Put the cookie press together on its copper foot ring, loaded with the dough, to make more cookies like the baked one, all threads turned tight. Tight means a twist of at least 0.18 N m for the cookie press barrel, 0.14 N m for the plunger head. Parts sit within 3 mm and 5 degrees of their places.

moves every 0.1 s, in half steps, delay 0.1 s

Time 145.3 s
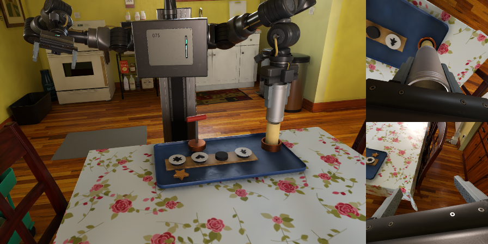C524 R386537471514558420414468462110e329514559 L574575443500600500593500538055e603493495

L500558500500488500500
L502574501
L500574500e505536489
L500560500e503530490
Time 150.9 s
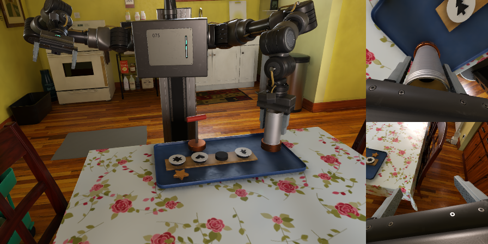C524 R386537471514558420413468462110e329514559 L574598443500600500421500561065e606510491

L498500499500370500500e498496499
L500500500500370500500
L500500500500372500500e502502501
L502500501500372500500e500500500
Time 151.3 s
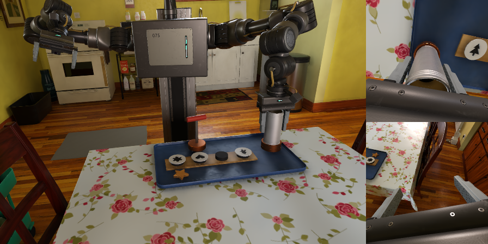C524 R386537471514558420413468462110e329514559 L574598443500600500402500479065e606509491

L500500500500370500500e498496499
L500500500500370500500e498498499
L498500499500372500500e498496499
L500500500500372500500
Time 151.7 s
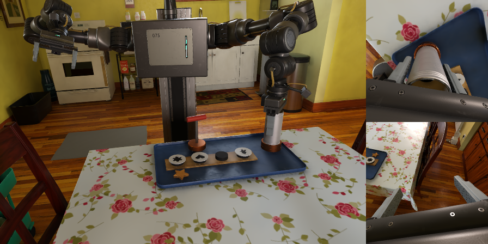C524 R386537471514558420414468462110e329514559 L574598443500600500454500411065e606510491

L500498500500372500500e498496499
L502500501500372500500
L500500500500372500500e500502500
L499500502500372500500e500498500
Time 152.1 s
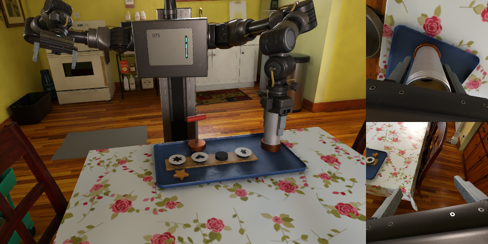C524 R386537471514558420414468462110e329514559 L574597443500600500538500408065e606509491

L499500502500370500500e498496499
L500500500500372500500e500500500
L500500500500374500500e498498499
L500500500500374500500
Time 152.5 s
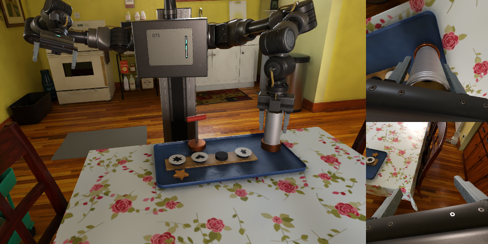C524 R386537471514558420414468462110e329515559 L574598443500600500596500470065e606510491

L500500500500386500500
L502500501500406500480e504508501
L502500501500444500500
hold
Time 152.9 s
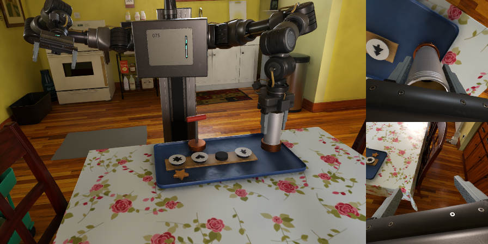C524 R386537471514558420414468462110e329515559 L574598443500600500591500541065e606511491

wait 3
L500500500500500500500
hold
hold
L500504500500528500500
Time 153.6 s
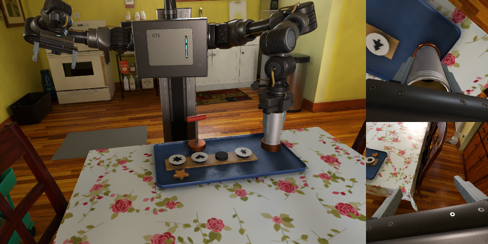C524 R386537471514558420414468462110e329515559 L574598443500600500589500545055e606511491

L500510500500560500500
L500510500500592500500
L500510500500612500500e494488498
L500510500500626500500e492484498
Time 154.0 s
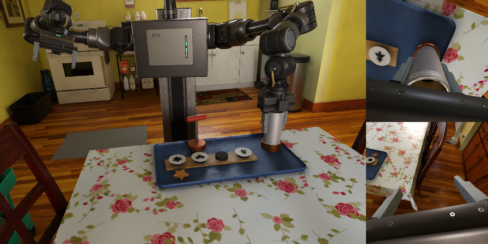C524 R386537471514558420413468462110e329514559 L574598443500600500599500513055e606510491

L500510500500630500500e492486498
L500510500500630500500e492488498
L500510500500628500500
L500510500500630500500e498498499
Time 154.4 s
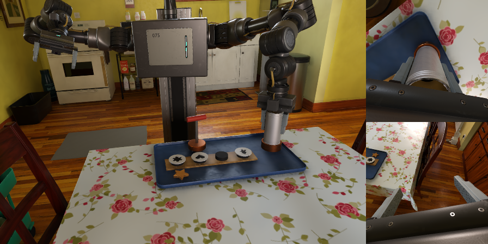C524 R386537471514558420414468462110e329514559 L574598443500600500575500434055e604507491

L499510502500630500500
L499510502500632500500e502510499
L498510501500630500500
L500510500500628500500
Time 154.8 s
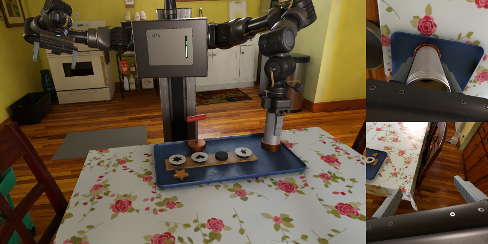C524 R386537471514558420413468462110e329514559 L574598443500600500497500400055e604506491

L498510501500630500500e499504498
L498510501500630500500e501506498
L499510502500628500500e502510499
L500510500502630501500
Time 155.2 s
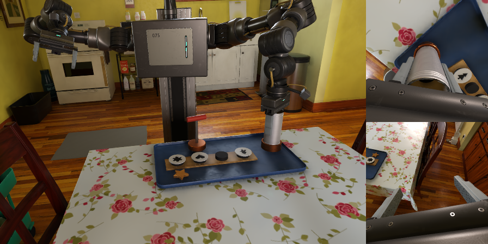C524 R386537471514558420413468462110e329514559 L574598443501600500422500437055e604506491

L499510502500632500500e502504501
L499510502500630500500e504506501
L499510502500630500500e504506501
L500510500502628501500e501508498
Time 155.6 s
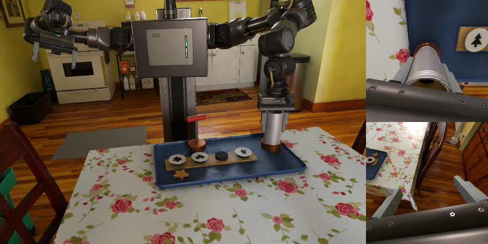C524 R386537471514558420413468462110e329514559 L574598443500600499402501520055e604506491

L499510502500630500500
L499510502500628500500e504506501
L499510502500630500500e499504498
L500510500502630501500e501506498
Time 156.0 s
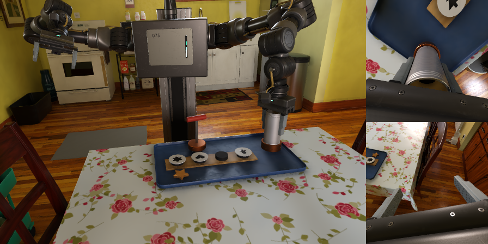C524 R386537471514558420413468462110e329514559 L574598443500600500451501587055e604506491

L500510500500628500500e501508498
L499510502500616500500
L499510502500598500500
L500510500500568500500
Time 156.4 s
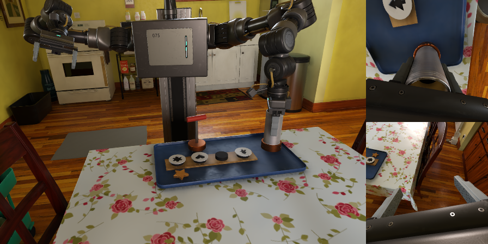C524 R386537471514558420413468462110e329515559 L574598443500600500533500595055e604506491

L500510500500540500510
L500510500500518500500
hold
hold
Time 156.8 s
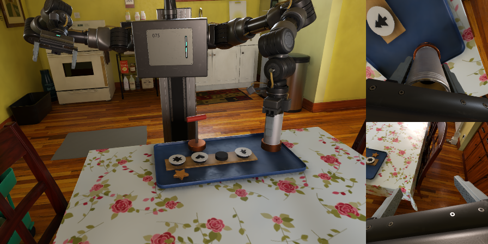C524 R386537471514558420413468462110e329515559 L574599443500600500562500579065e603505491

L499498502500496500500
L499494502500468500500
L500490500500436500500
L502492499500414500500
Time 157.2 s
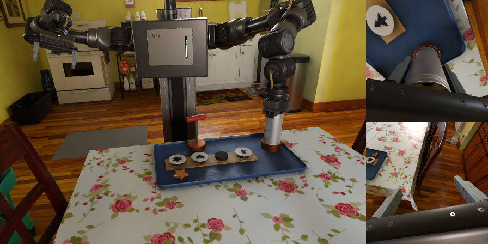C524 R386537471514558420413468462110e329514559 L574599443500600500556500583065e604506491

L502498501500410500500
L499500502500408500500
L498502499500408500500
L500506500500406500500e502512499
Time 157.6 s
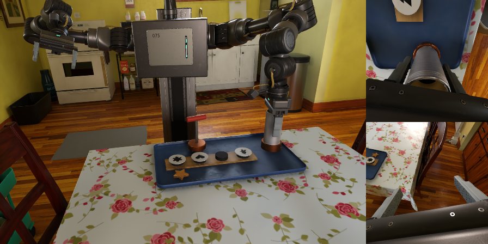C524 R386537471514558420414468462110e329515559 L574598443500600500500500600065e605508491

L500512500500408500500
L500508500500408500500
L500504500500416500480
L502502501500444500500
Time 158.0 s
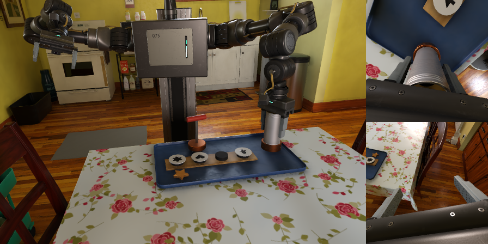C524 R386537471514558420413468462110e329515559 L574600443500600500441500581065e606511491

hold
L500500500
hold
hold
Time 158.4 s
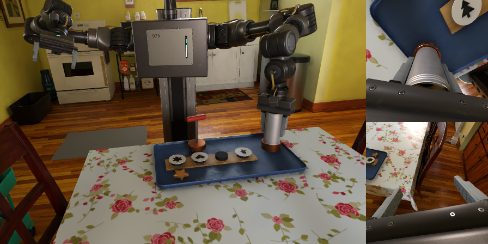C524 R386537471514558420414468462110e329515559 L574600443500600500423500564054e606512491

L500500500500506500500
L500504500500528500500
L500510500500554500500
L500514500500572500500
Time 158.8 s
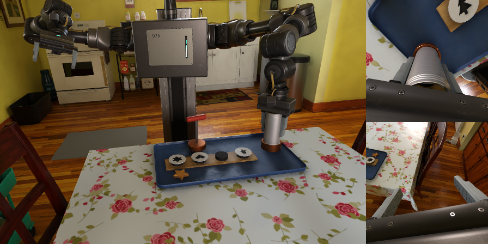C524 R386537471514558420414468462110e329515559 L574600443500600500431500573054e606512491

L500518500500578500500e493492496
L500522500500582500500
L499524502500580500500
L499524502500574500500
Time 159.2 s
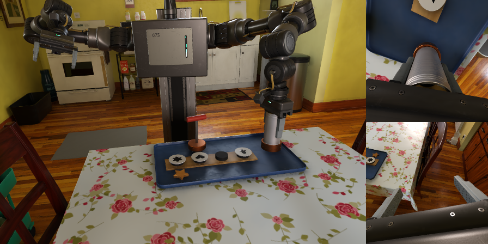C524 R386537471514558420414468462110e329514559 L574600443500600500477500597054e605510491

L499524502500564500500
L499522502500550500500
L499522502500536500500
L500522500500526500500
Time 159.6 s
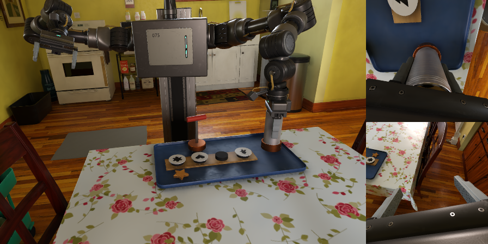C524 R386537471514558420413468462110e329514559 L574600443500600500515500599054e604508491

L502522501500520500500
L502522501500514500500
hold
hold
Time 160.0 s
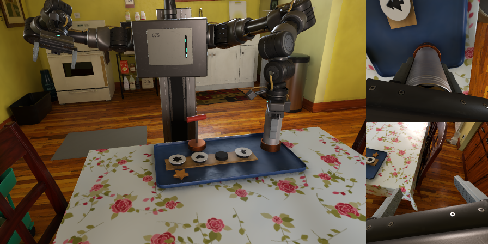C524 R385537471514558420413468462110e329514559 L574601443500600500525500597054e604508490

L504518501500504500515
L504514501
L504508501
L504504501500502500500
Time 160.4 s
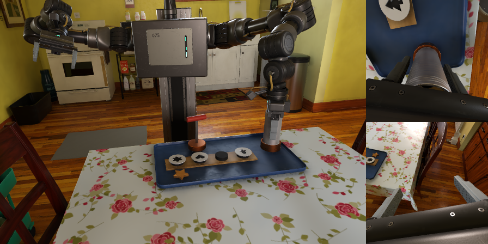C524 R386537471514558420413468462110e329514559 L574601443500600500526500596069e604508490

L504498501
L502490501500498500511
L500478500500488500500
L498464499500474500500
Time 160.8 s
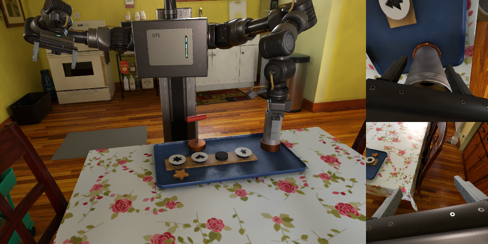C524 R386537471514558420414468462110e329514559 L574600443500600500525500597080e604508491

L500448500500456500500
L500430500500438500500
L498414501500420500500e494450515
L492406500500406500500e485434517
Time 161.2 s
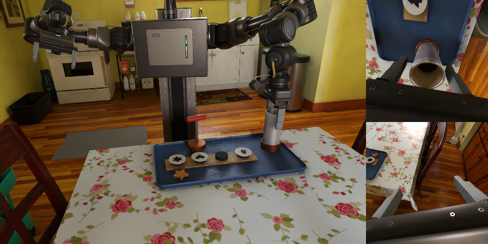C524 R386537471514558420414468462110e329514559 L574588443500600500492500600080e605503492

L477414500500396500500e474432512
L463430500500390500500e466442503
L446458500500388500500e463464492
L432480498500388500500e459478485
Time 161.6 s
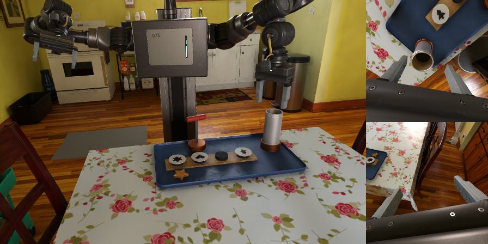C524 R386537471514558420413468462110e329514559 L569572443500600500429500570080e601491495

L419498499500388500500e453490475
L413506500500388500500e452500471
L411510501500388500500e446498471
L411510501500388500460e444500470
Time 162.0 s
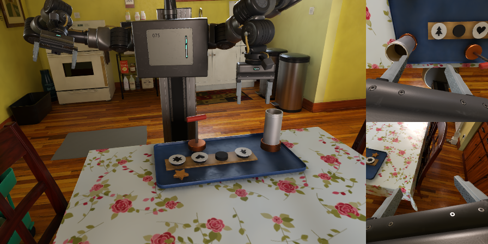C524 R386537471514558420413468462110e329514559 L553572443500600500400500502080e592488491

L409510500499386502460e442504470
L407510498499386502460e441502474
L409512498499388502467e435506472
L409510500500388500500e430500477
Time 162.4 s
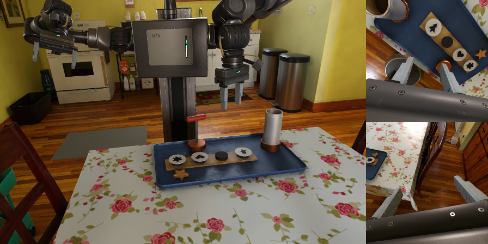C524 R386537471514558420414467462110e329514559 L535574443500600500427500432049e580489485

L411510501500390500500e431508478
L413510500500392500500e430506481
L424508498499402502500e438506485
L436508499499416502500e447506488
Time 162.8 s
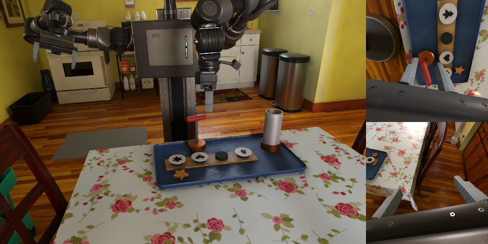C524 R386537471514558420413468462110e329515559 L518576443501600500492500400038e566490481

L452506502500440500500e463512490
L468504502500460500500e475512491
L485502500500478500500
hold
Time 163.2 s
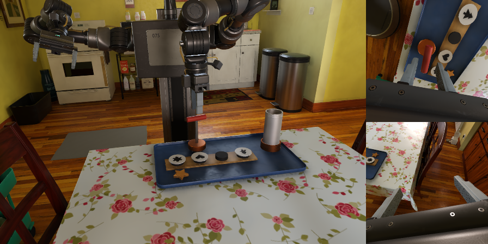C524 R386537471514558420413468462110e329514559 L509577444501600500530500405038e557491479

L500500500
hold
hold
L500516500
L500536500
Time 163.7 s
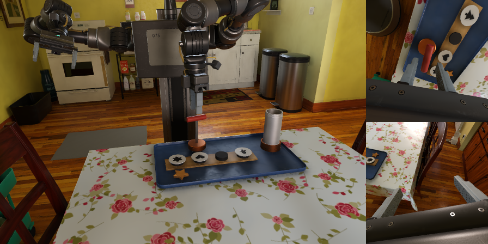C524 R386537471514558420414468462110e329514559 L509577444500600500532500405038e557492479

L502562501
L502576501
L502580501
L500572500
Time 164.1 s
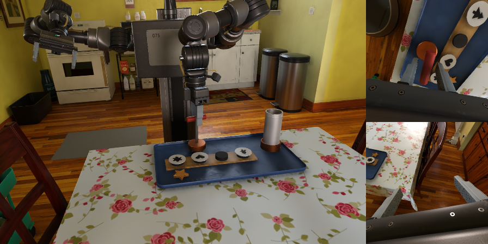C524 R386537471514558420413468462110e329514559 L509590444500600500532500405038e557498476

L500554500
L499538502e495518495
L500518500
hold
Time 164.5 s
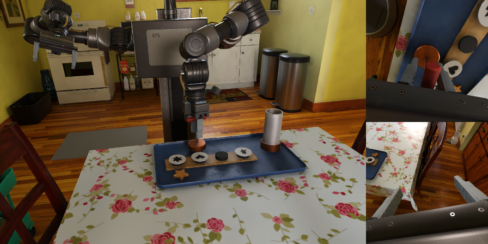C524 R386537471514558420414468462110e329514559 L509600444501600500532500405038e556506474

hold
L501500502500500500471
hold
L500500500
hold
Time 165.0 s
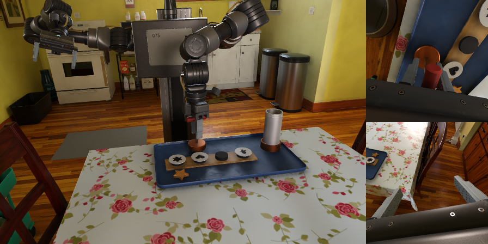C524 R386537471514558420414468462110e329514559 L509600444500600500532500405027e556506474

hold
hold
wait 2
L500484500500494500500
L500464500500488500500
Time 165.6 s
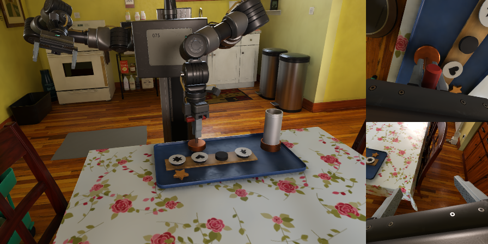C524 R386537471514558420414468462110e329514559 L509600444500600500532500405017e556506474

L504438501499478502500
L510420501500470500500
L529408501500458500500e525440523
L548408500500450500500e535432530
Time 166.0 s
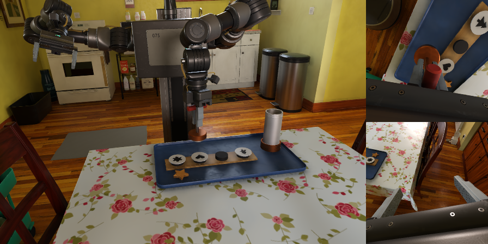C524 R386537471514558420414468462110e329514559 L510587444500600500547500412017e558500476

L570422500500446500500e555442533
L587438500500446500500e563448535
L601454500500446500500e571462536
L605462501500446500500e576474535
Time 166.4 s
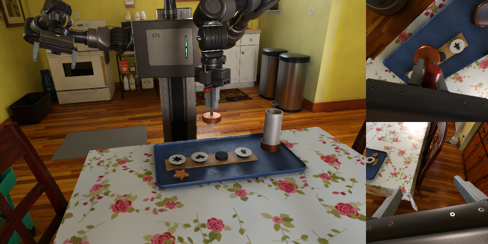C524 R386537471514558420413468462110e329515559 L524573443500600500576500435017e568489482

L607468502502448501500e574486534
L607468502500448500500e566476540
L605466501500448500500e559478541
L605464501501448498500e556484538
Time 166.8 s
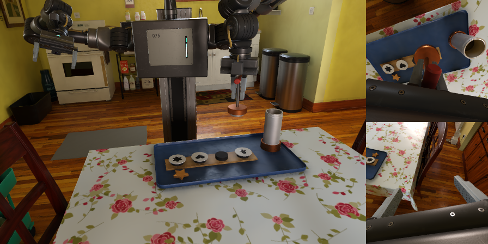C524 R386537471514558420414468462110e329515559 L545566443500600500594500466017e583484489

L605466501501450498500e553492535
L601470500500452500500e549494534
L589480499500456500500e535488532
L574490501500464500500e525490523
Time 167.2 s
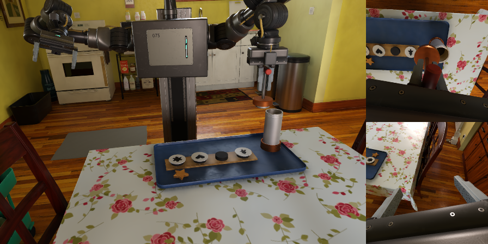C524 R386537471514558420414468462110e329515559 L566560443499600500600501500017e594482496

L545506502501478498500e518502511
L520518501e512510501
L504520499
L500510500500500500500
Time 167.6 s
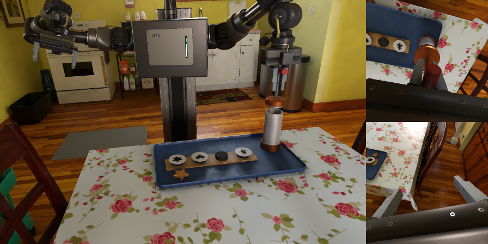C524 R386537471514558420414468462110e329514559 L574562443500600500599500514017e598482499

L498500499
hold
hold
hold
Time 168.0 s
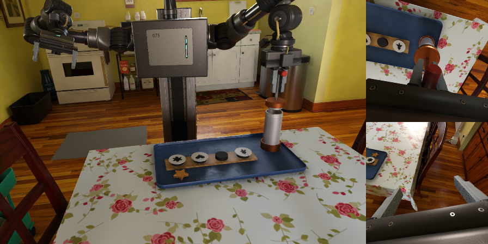C524 R386537471514558420414468462110e329514559 L574562443500600500599500514017e599482499

L500508500
L498518499
L500524500
L500524500
L500520500
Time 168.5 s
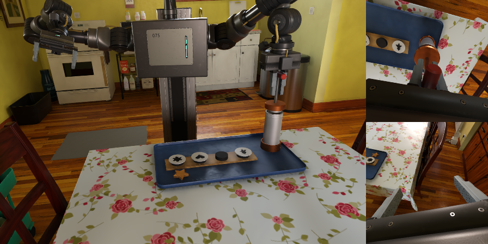C524 R386537471514558420414468462110e329514559 L574565443500600500599500513017e599484498

L500516500
L499516502
L499516502
hold
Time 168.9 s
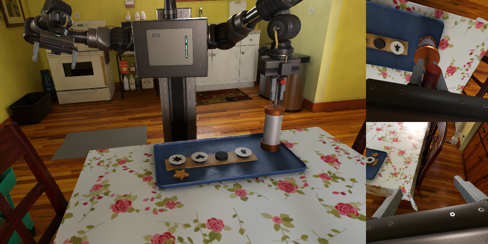C524 R386537471514558420414468462110e329514559 L574569443500600500599500514017e600486497

hold
hold
L502508501500526500500
L502508501500558500500e495490503
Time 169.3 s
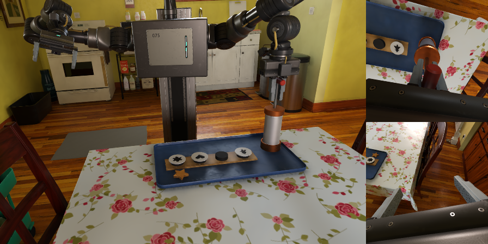C524 R386537471514558420414468462110e329514559 L574569443500600500599500514017e600486497

L502508501500590500500e493490502
L500508500500608500500e498500499
L500508500500620500500
L500508500500624500500e503506497
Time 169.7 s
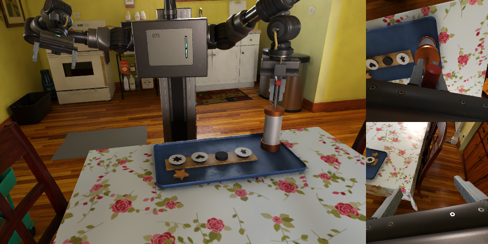C524 R386537471514558420413468462110e329515559 L574570443500600500593500463017e599485498

L502508501500622500500
L500508500500624500500e503506497
L500508500500622500500e502504499
L500508500500622500500e501504498
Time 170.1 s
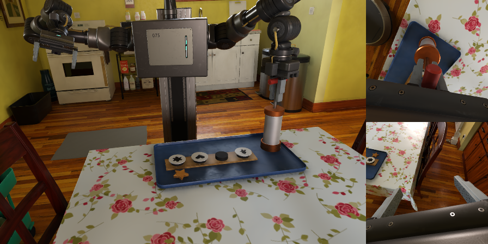C524 R386537471514558420414468462110e329514559 L574570443500600500535500406017e599485498

L502508501500624500500e502506499
L502508501500622500500e500502500
L500508500500624500500e502502501
L500508500500622500500e502502501
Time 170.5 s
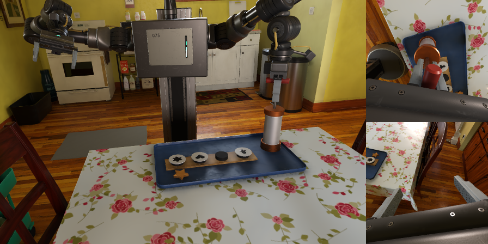C524 R386537471514558420413468462110e329514559 L574570443500600500455500411017e599485497

L500508500500622500500e502502501
L502508501500622500500e504506499
L502508501500624500500
L502508501500622500500e506508500
